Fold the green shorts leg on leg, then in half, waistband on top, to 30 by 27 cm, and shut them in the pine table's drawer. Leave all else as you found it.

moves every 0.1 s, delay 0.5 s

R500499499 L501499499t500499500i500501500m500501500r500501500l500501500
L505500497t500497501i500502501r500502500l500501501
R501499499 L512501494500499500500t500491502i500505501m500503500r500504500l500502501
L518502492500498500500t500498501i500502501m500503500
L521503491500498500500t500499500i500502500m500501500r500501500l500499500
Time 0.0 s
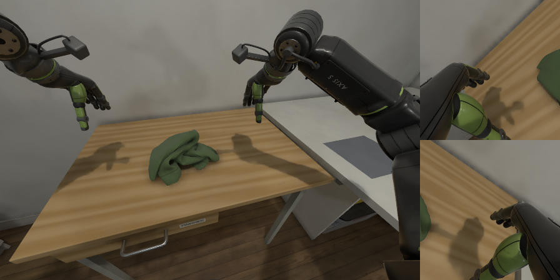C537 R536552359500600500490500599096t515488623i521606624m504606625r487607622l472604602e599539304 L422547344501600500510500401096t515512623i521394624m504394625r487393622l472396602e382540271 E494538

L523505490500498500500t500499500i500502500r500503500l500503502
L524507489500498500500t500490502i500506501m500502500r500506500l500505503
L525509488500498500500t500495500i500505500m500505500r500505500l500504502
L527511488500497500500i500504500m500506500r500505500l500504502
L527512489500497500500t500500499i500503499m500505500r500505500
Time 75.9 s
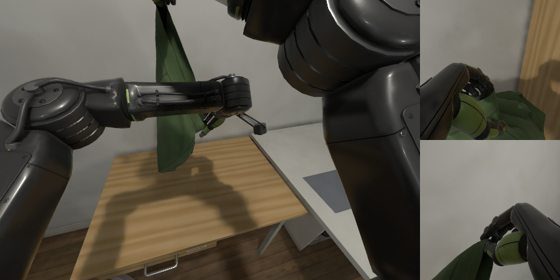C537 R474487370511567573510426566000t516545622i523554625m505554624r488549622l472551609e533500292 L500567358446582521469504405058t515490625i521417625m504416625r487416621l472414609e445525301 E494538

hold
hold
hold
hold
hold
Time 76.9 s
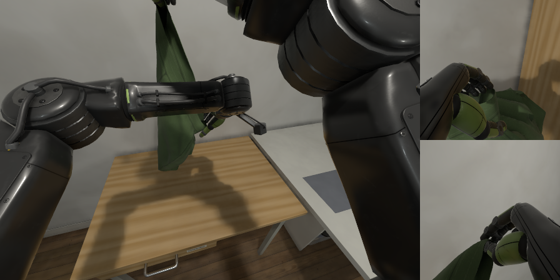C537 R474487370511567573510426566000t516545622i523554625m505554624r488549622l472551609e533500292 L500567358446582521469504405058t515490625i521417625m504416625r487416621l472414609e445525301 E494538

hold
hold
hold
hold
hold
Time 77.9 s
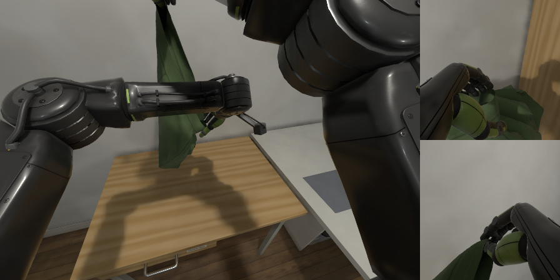C537 R474487370511567573510426566000t516545622i523554625m505554624r488549622l472551609e533500292 L500567358446582521469504405058t515490625i521417625m504416625r487416621l472414609e445525301 E494538

hold
hold
hold
hold
hold
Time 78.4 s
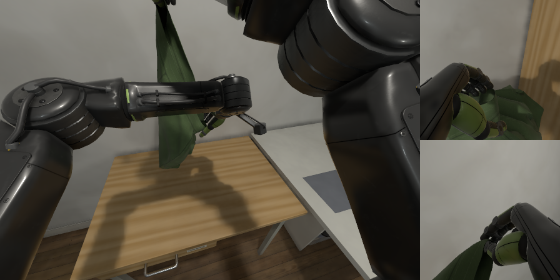C537 R474487370511567573510426566000t516545622i523554625m505554624r488549622l472551609e533500292 L500567358446582521469504405058t515490625i521417625m504416625r487416621l472414609e445525301 E494538

hold
hold
hold
hold
hold
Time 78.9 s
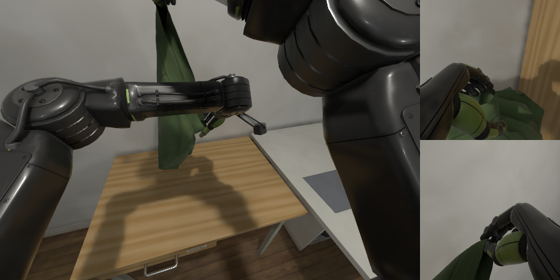C537 R474487370511567573510426566000t516545622i523554625m505554624r488549622l472551609e533500292 L500567358446582521469504405058t515490625i521417625m504416625r487416621l472414609e445525301 E494538

hold
hold
hold
hold
hold
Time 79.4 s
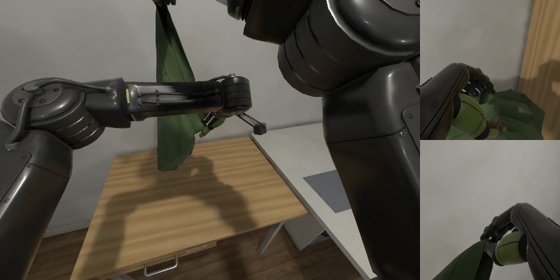C537 R474487370511567573510426566000t516545622i523554625m505554624r488549622l472551609e533500292 L500567358446582521469504405058t515490625i521417625m504416625r487416621l472414609e445525301 E494538

hold
hold
hold
hold
hold
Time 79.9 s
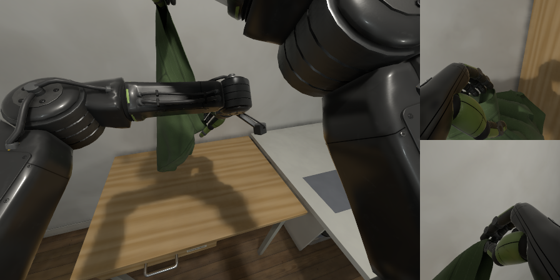C537 R474487370511567573510426566000t516545622i523554625m505554624r488549622l472551609e533500292 L500567358446582521469504405058t515490625i521417625m504416625r487416621l472414609e445525301 E494538

hold
hold
hold
L502497498t500502500i500498500m500499500r500498500l500498500
L504495498t500504500i500496500m500497500r500496500l501498500
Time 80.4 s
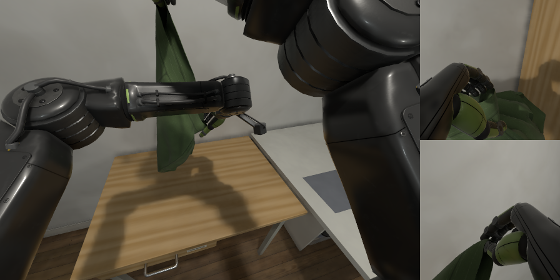C537 R474487370511567573510426566000t516545622i523554625m505554624r488549622l472551609e533500292 L500567358446582521469504405058t515490625i521417625m504416625r487416621l472414609e445525301 E494538

L506494498i500496500l501499500
L506494498t500505500i500495500m500496500r500496500l501498500
L506493498t500503500i500497500
L505494498t500505500i500496500m500495500r500496500l499495499
L505495499i500497500l499496499
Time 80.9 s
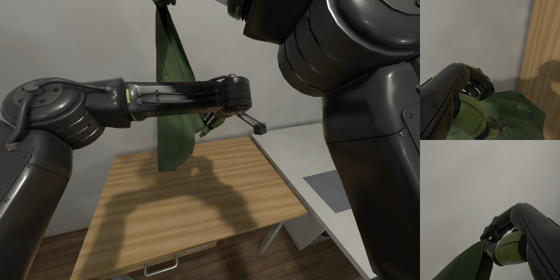C537 R474487370511567573510426566000t516545622i523554625m505554624r488549622l472551609e534500292 L500567358446582521469504405059t515490625i521416625m504416625r487415621l472413609e445525301 E494538

L504496501t500505500i500495500m500495500r500495500l499495498
L504497502
L504497501t500505500i500495500m500495500r501495500l500496498
L504497501l500497499
L503497502t500505500i500495500m500495500r500495500l500496498
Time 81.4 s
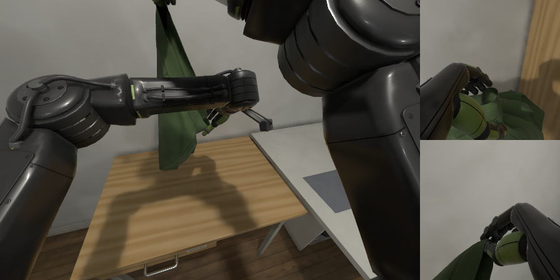C537 R474487370511567573510426566000t516545622i523554625m505554624r488549622l472551609e533500292 L503564357446582521469504405072t515497625i521410625m504410625r487409621l473408608e448524301 E494538

L503497502t500503500i500497500r500497500
L503497501
L503498500
hold
Ll500501500
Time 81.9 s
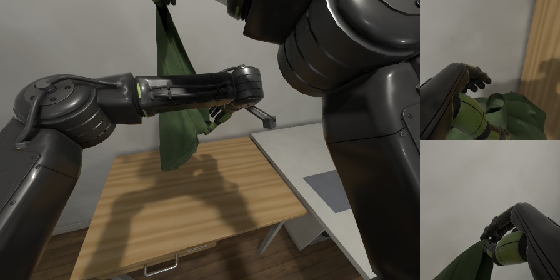C537 R474487370511567573510426566000t516545622i523554625m505554624r488549622l472551609e533500292 L505563359446582521469504405085t515503625i521403625m504403625r488403621l472402606e451524301 E494538

hold
Ll500499500
Ll500499500
L499499498
L498499498
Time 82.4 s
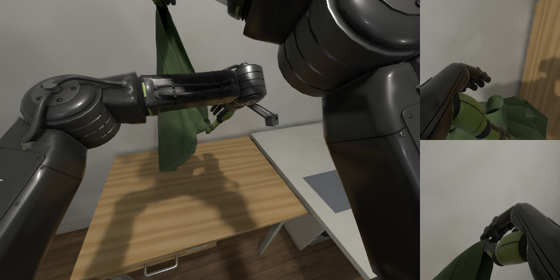C537 R474487370511567573510426566000t516545622i523554625m505554624r488549622l472551609e533500292 L506562360446582521469504405090t515506625i521401625m504401625r488400622l472400605e452524300 E494538

hold
hold
hold
hold
hold
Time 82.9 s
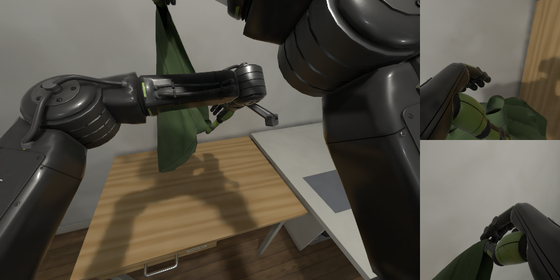C537 R474487370511567573510426566000t516545622i523554625m505554624r488549622l472551609e533500292 L506562360446582521469504405090t515506625i521401625m504401625r488400622l472400605e452524301 E494538

hold
hold
hold
hold
hold
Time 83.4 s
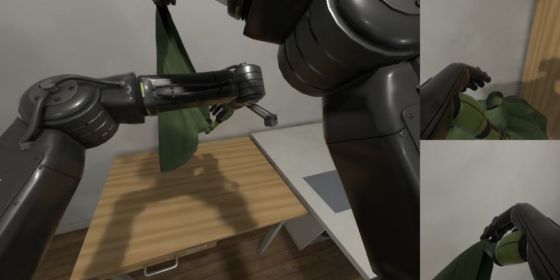C537 R474487370511567573510426566000t516545622i523554625m505554624r488549622l472551609e533500292 L506562360446582521469504405090t515506625i521401625m504401625r488400622l472401605e451524301 E494538

hold
hold
hold
hold
hold
hold
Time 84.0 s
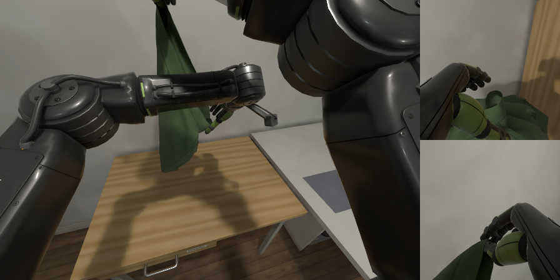C537 R474487370511567573510426566000t516545622i523554625m505554624r488549622l472551609e533500292 L506562360446582521469504405090t515506625i521401625m504401625r488400622l472401605e451524301 E494538

hold
hold
hold
hold
hold
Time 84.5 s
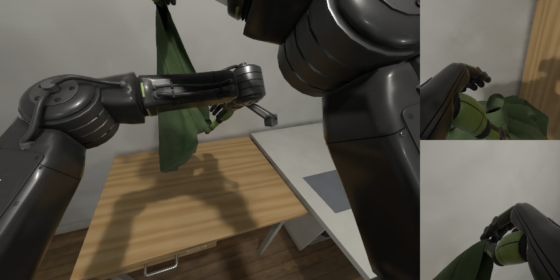C537 R474487370511567573510426566000t516545622i523554625m505554624r488549622l472551609e533500292 L506562360446582521469504405090t515506625i521401625m504401625r488400622l472401605e452524301 E494538

hold
hold
hold
hold
hold
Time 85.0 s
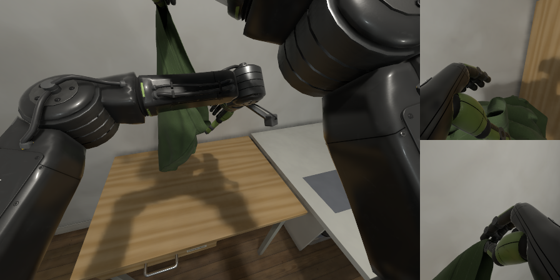C537 R474487370511567573510426566000t516545622i523554625m505554624r488549622l472551609e533500292 L506562360446582521469504405090t515506625i521401625m504401625r488400622l472401605e451524301 E494538

hold
hold
hold
hold
hold
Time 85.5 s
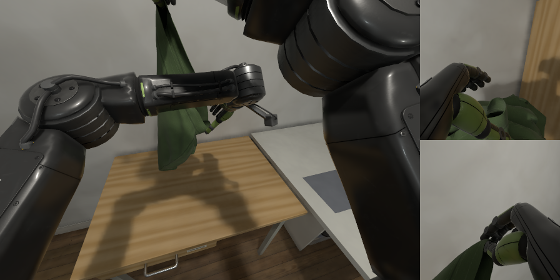C537 R474487370511567573510426566000t516545622i523554625m505554624r488549622l472551609e533500292 L506562360446582521469504405090t515506625i521401625m504401625r488400622l472401605e451524301 E494538

hold
hold
hold
hold
hold
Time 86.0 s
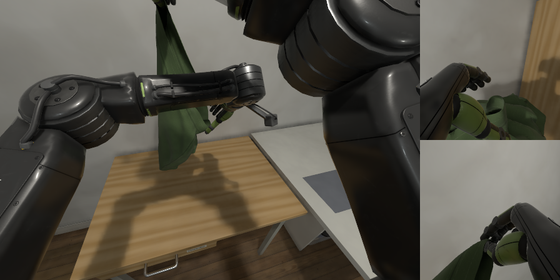C537 R474487370511567573510426566000t516545622i523554625m505554624r488549622l472551609e533500292 L506562360446582521469504405090t515506625i521401625m504401625r488400622l472401605e451524301 E494538

L497501500500499500500t500498500i500502500m501501500r500501500l500501501
L493503500t500492501i500505501m501502500r500503500l500502501
L491504501500498500500t500497501i500503501m500501500
L491504501500498500500t500488501i500507501m500504500r500503500l500502501
L492504501500498500500t500499500i500500499m500501500
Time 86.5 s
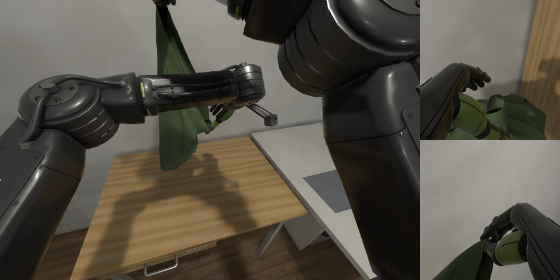C537 R474487370511567573510426566000t516545622i523554625m505554624r488549622l472551609e533500292 L506562360446582521469504405090t515506625i521401625m504401625r488400622l472401605e451524301 E494538

L492504500500498500500t500490500i500504500m500503500r500503500l500501500
L492504500500498500500t500505499i500497499m500501500
L492504500500498500500t500497500i500503500m500504500r500503500l500502501
L492504501500498500500t500504499i500501500
L493504501t500494500i500504501r500504500l500503502
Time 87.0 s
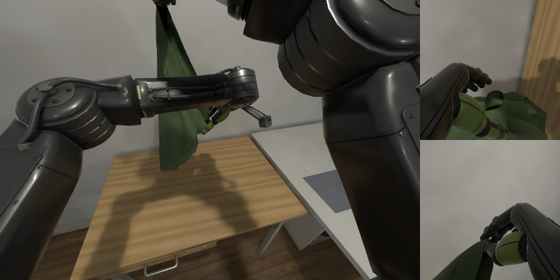C537 R474487370511567573510426566000t516545622i523554625m505554624r488549622l472551609e533500292 L502565361446582519472504404075t515496626i521408626m504404625r488404621l472404607e449526301 E494538

L496502500t500503499i500500499r500501500l500501500
Lt500495500i500504500m500503500r500505500l500504501
Lt500504499i500499499m500501500r500499500l500498500
Lr500498500
Lm500499500
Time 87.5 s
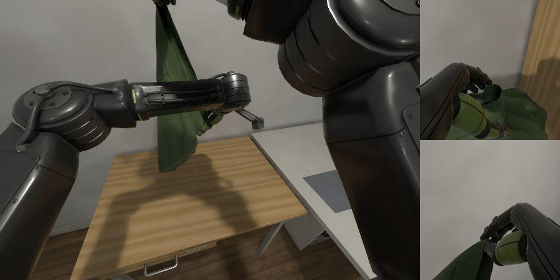C537 R474487370511567573510426566000t516545622i523554625m505554624r488549622l472551609e533500292 L497568362445582517475504403072t515496625i521409626m504408625r488408621l472407608e446527302 E494538

hold
Ll500501500
hold
Ll501501501
Ll501501501
